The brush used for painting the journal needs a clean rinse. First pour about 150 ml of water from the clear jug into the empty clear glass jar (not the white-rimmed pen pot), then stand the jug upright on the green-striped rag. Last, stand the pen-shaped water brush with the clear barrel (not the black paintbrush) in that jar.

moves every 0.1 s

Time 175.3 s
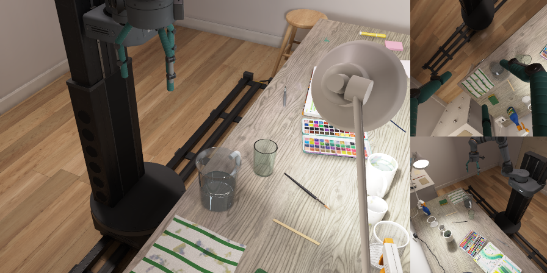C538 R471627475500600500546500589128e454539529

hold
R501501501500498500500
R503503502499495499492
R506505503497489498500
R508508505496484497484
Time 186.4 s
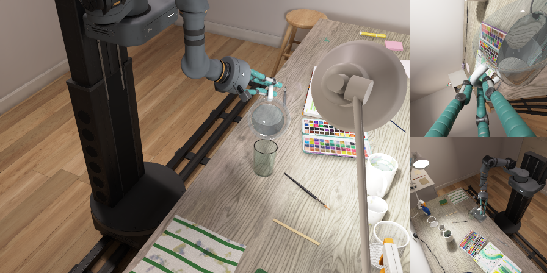C538 R553675539581547536483577439022e485582517

R499496498502500499500
R499497498
R499497498501500500500
hold
R499497499501500500500
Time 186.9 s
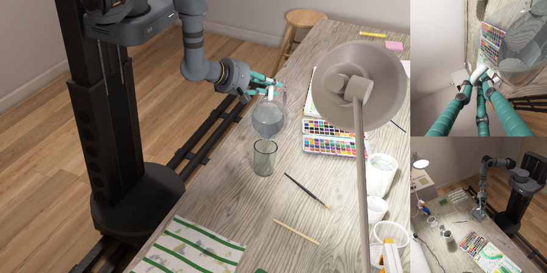C538 R553674538581545538483580442022e484583516

hold
R500498499500500499500
hold
R499498499500500500500
hold
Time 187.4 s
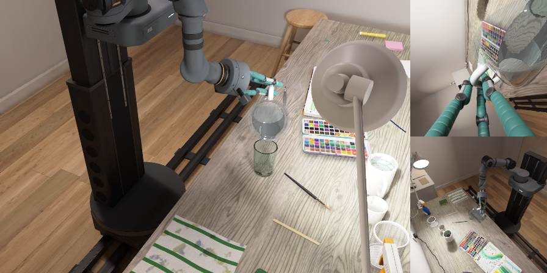C538 R553673537581543539484581443022e484583515

R499498499500500500500
hold
R499498500500500500500
R499498500501500500500
hold
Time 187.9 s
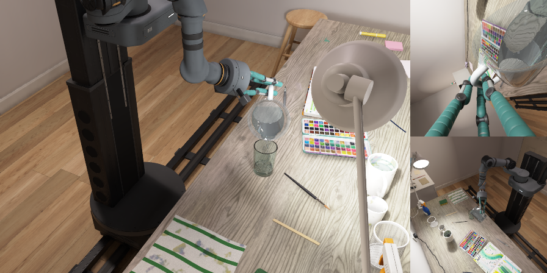C538 R553673537581543539484582445022e483583514

R499498499
hold
R499498499500500500500
hold
R500498499500500499500
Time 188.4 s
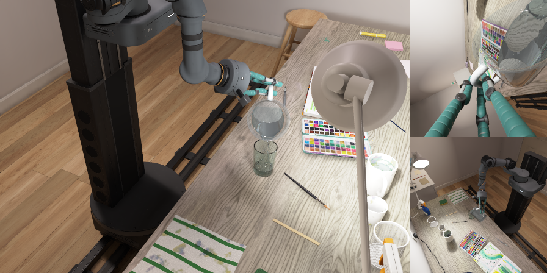C538 R552673537581543540484582445022e483583514

hold
R499498499501500500500
hold
hold
R500498500
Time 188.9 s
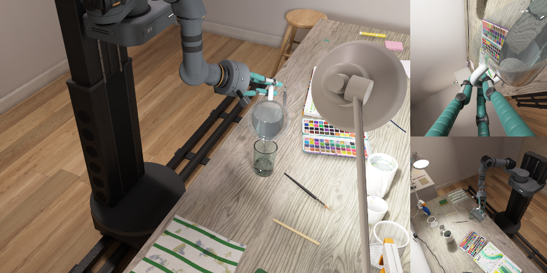C538 R552672536582541540484583447022e483584513

R500498499500500500500
R499498499
R499498499500500500500
hold
R499498499500500499500
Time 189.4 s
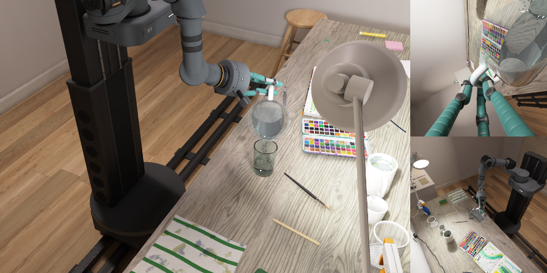C538 R553672536581541541484583447022e483584513

R499498499501500499500
hold
hold
R500498500500500500500
hold
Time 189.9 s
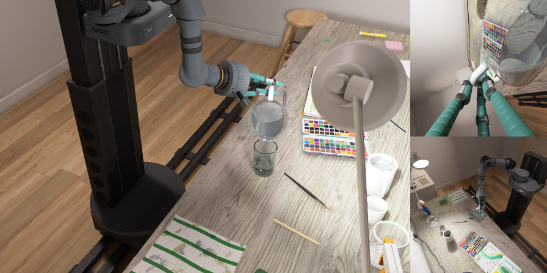C538 R553672536582540542485584449022e483584512

R499498499500500500500
hold
R499498499501500500500
hold
hold
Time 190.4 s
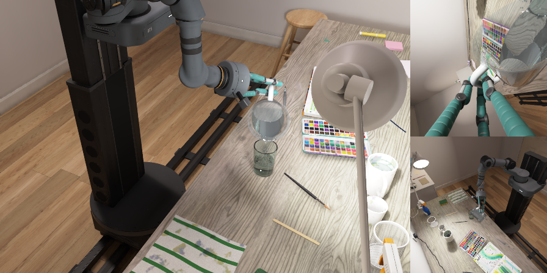C538 R552671535582539542485585450022e482584511

hold
hold
hold
hold
hold
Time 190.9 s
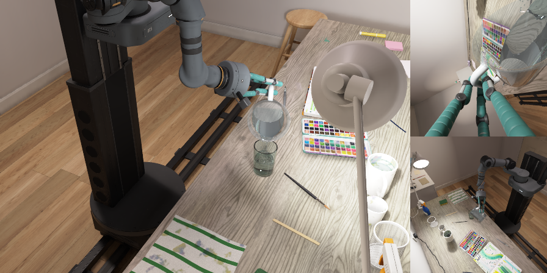C538 R552671535582539542485585450022e482584512

hold
R499499500499500500500
R499500501498500500500
R500501503496500500500
R500503505495500501500
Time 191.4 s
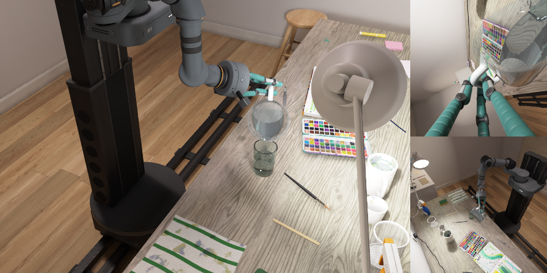C538 R552672536582541541485584447022e483584513

R501504506494500501500
R501505507493500501500
R500504506493500501500
R499503505495499501500
R500502503497499501500
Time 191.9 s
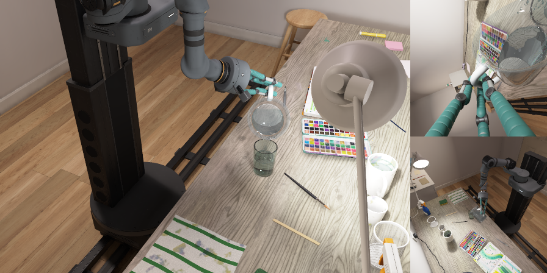C538 R553675539581547536483577438022e485582517

R500501502497500500500
hold
hold
hold
R500499499
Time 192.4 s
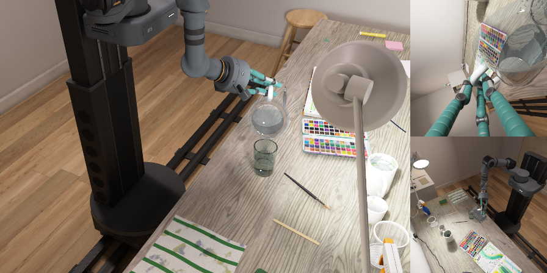C538 R553675539581548535483575437022e485582518

hold
hold
R499498500499500500500
hold
R500499500
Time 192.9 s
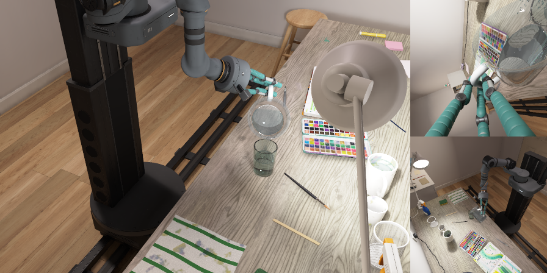C538 R553675539581548535483575436022e485582518

hold
hold
hold
hold
hold
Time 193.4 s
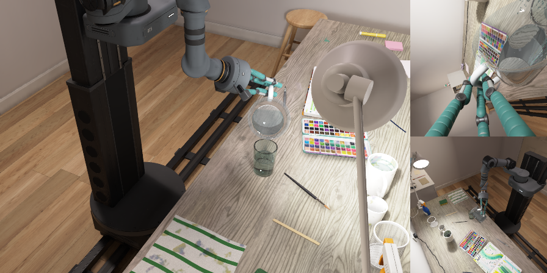C538 R553675539581548535483575436022e485582518

hold
hold
hold
hold
hold
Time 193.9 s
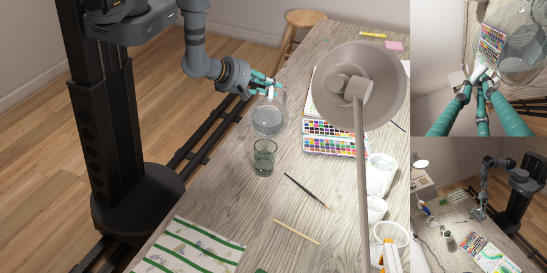C538 R553675539581548535483575436022e485582518

hold
hold
hold
hold
hold
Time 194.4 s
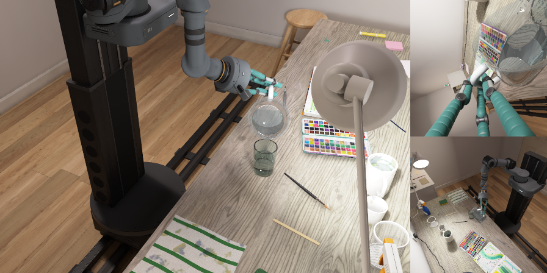C538 R553675539581548535483575436022e485582518

hold
hold
hold
hold
hold
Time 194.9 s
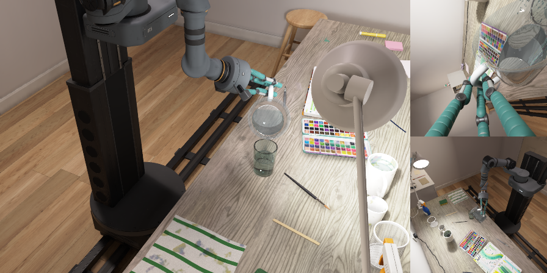C538 R553675539581548535483575436022e485582518

hold
hold
hold
hold
hold
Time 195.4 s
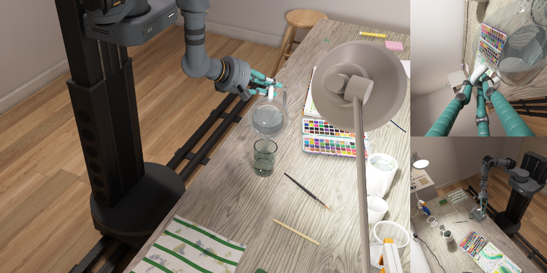C538 R553675539581548535483575436022e485582518

hold
hold
hold
R499498500500500500500
R499497499501500500500
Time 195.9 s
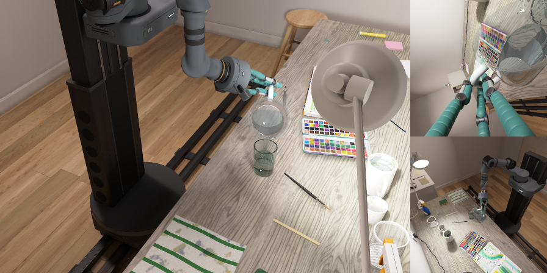C538 R553675539581548535483575437022e485582518

R498497498501500499500
R498496497502500499500
R499496497503500499500
R499496497503499499500
R498496497503500499500
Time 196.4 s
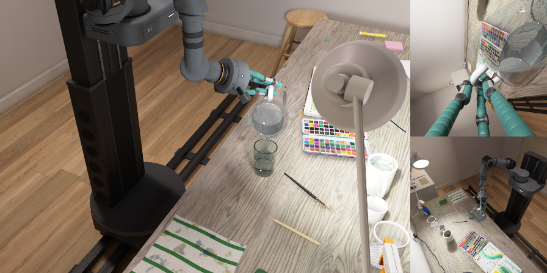C538 R553674538581544538485579441022e484583516

R498495496503500499500
R499496496503500499500
R499497498502500500500
R499497498502500500500
R499496498502500499500
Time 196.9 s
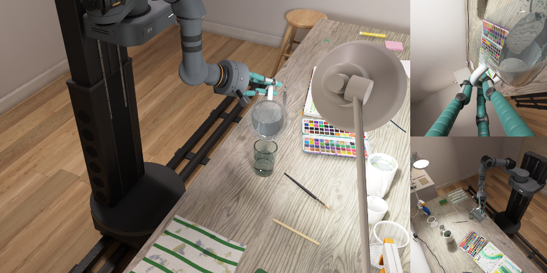C538 R552672536581541541485583446022e483584513

R499496497502500499500
R499497497502500500500
R500498498501500500500
R500498499501501499500
hold
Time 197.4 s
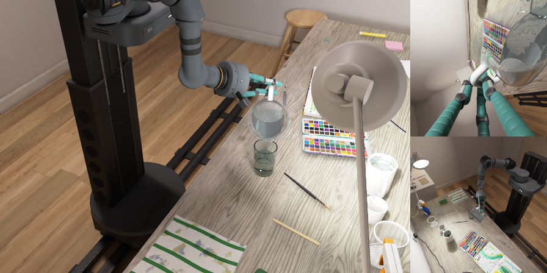C538 R552671535582539542486585449022e482585511

R498498500500500500500
hold
hold
R500499500500500500500
hold
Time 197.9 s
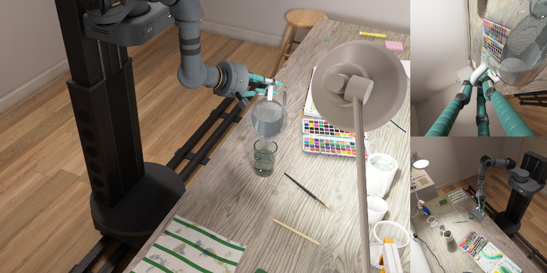C538 R552671535582538542486585450022e482585511

hold
hold
R499500501499500500500
R500501502498500500500
R500502504496500501500
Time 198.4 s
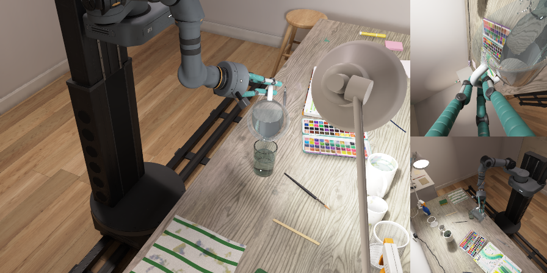C538 R552672535582539542486585449022e482585512

R500503506495500501500
R501503507494500501500
R501504508493499501500
R501504508493499501500
R500503507495500501500
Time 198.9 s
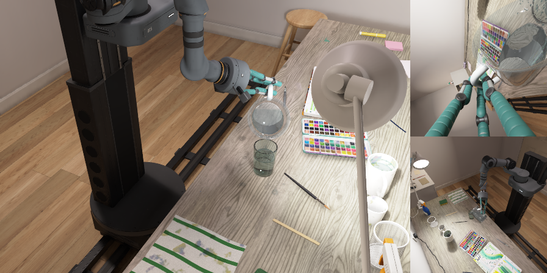C538 R553674539581545537484578439022e485582517

R500502505497500501500
R500501502497500500500
hold
hold
hold
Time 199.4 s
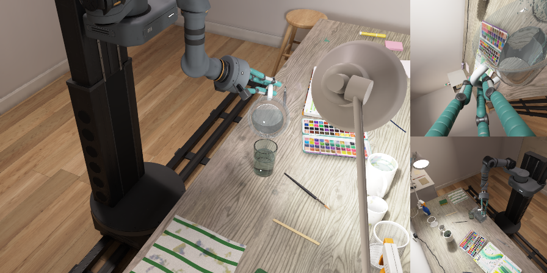C538 R553675541581547535484575436022e486582519

hold
hold
hold
hold
hold
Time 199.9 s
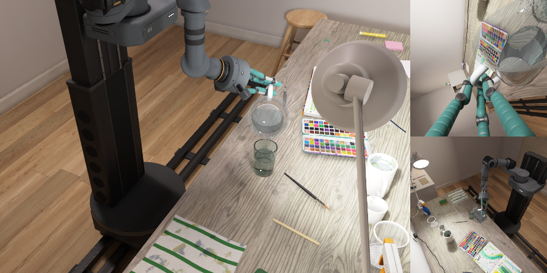C538 R553675541581547535484575436022e486582519

hold
hold
hold
hold
R498495498498500500500
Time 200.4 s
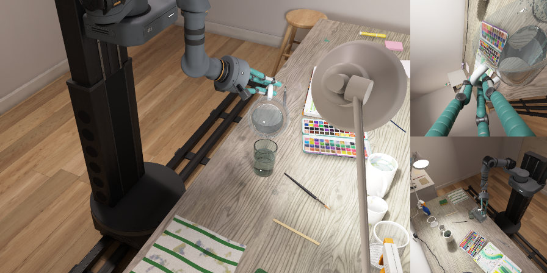C538 R553675541581547535484575436022e486582519

R495491494497500500500
R492485488496500501500
R489480482495500501500
R485476476493500500500
R482473471492500500500
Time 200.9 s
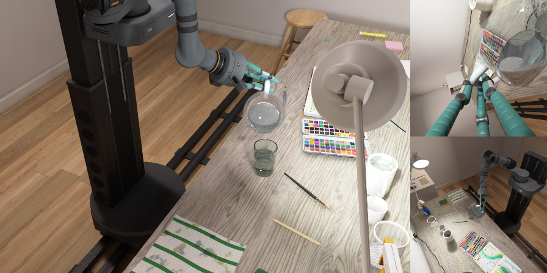C538 R548667533580551531483570430022e477572518

R479472467491500501500
R478474464489500501500
R477479462489499501500
R476484459489499501500
R475489457488500501500
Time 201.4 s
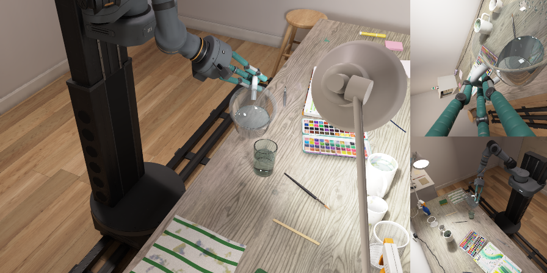C538 R536655513578558521481555419022e460558515

R475494457487501501500
R475500457487501501500
R475505457488500502500
R475510458489500502500e482510487
R476515458488501502500e483514488
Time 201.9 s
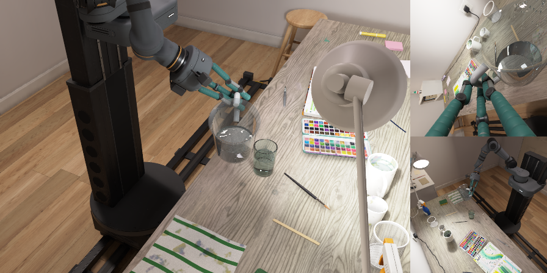C538 R522656489577563508480536409022e449559510

R476519460488501502500
R477522462489501503500
R478525462489501503500
R479527463489501502500
R480529465490501502500
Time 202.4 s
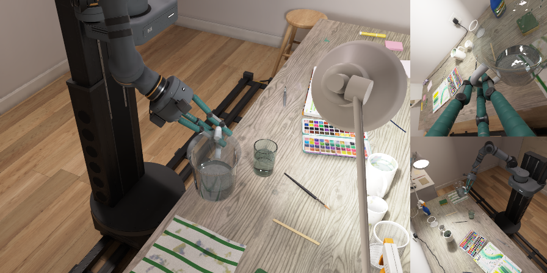C538 R510670468575566495479517404022e442571500

R480531467490501502500
R482533468490501502500
R483534469491501502500
R484535472492500502500
R485536474492501501500
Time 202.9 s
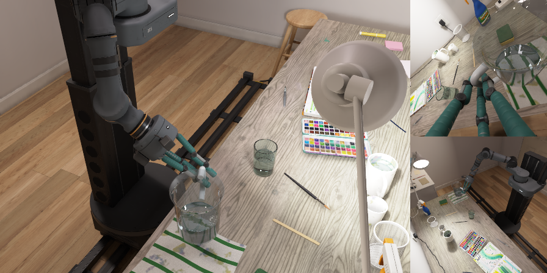C538 R500690450574566486479502402022e437590490

R488534478493501501500
R491531483494501502500
R494526488495501502500
R497521492496501501500
R498514495
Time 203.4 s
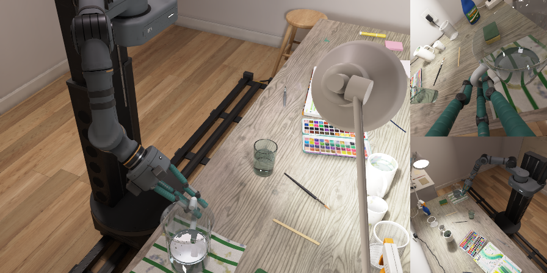C538 R495707442573566481479495402022e435607486

R499509498
R500504499
R500503501
R500502501500500500500
hold
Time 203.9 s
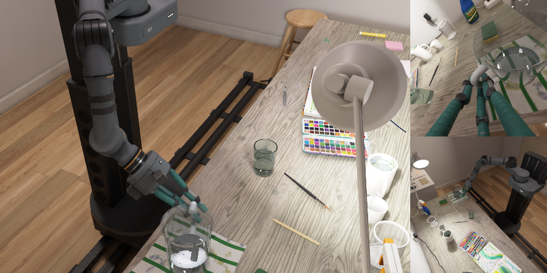C538 R495709441573565479478492403022e435610486

hold
R500499500500500500500
hold
hold
R500500500499500500500
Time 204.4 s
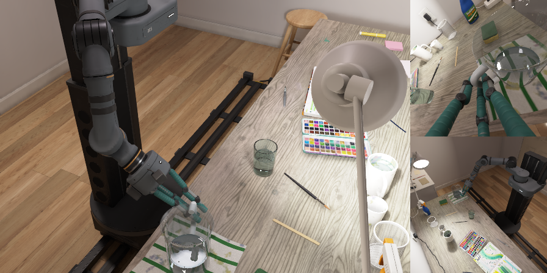C538 R495709441573565479478493403022e435610486

R500499500
R500499500500500500500
R500499500
hold
hold
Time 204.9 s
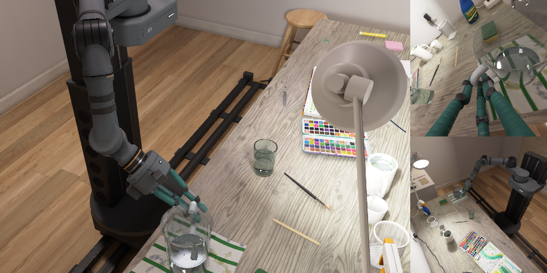C538 R495709441573565479478493403022e435610486

R500500500500500500525
hold
hold
hold
hold
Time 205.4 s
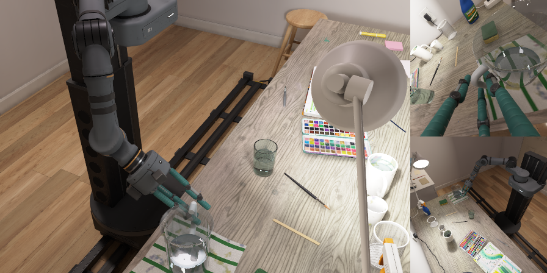C538 R495709441573565479478493403043e435610486

hold
R498499501
R495498502
R489492503
R483485504
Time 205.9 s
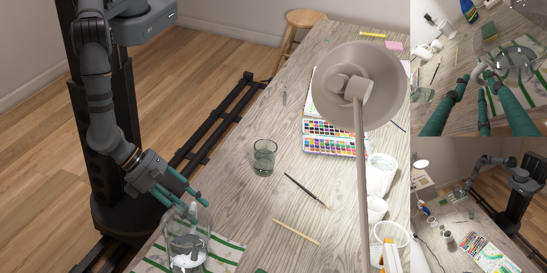C538 R493707442573565479478493403048e433608487

R481476505
R482468506
R486462505
R491458503
R495463502
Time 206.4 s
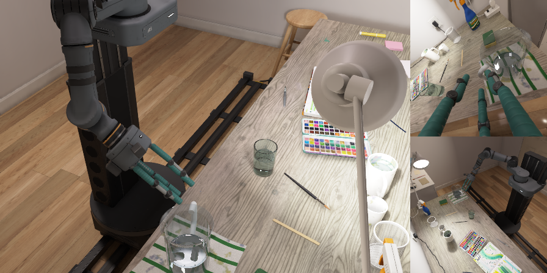C538 R484689444573565478478493403048e426590490

R497473501
R498484501
R499494500
hold
hold
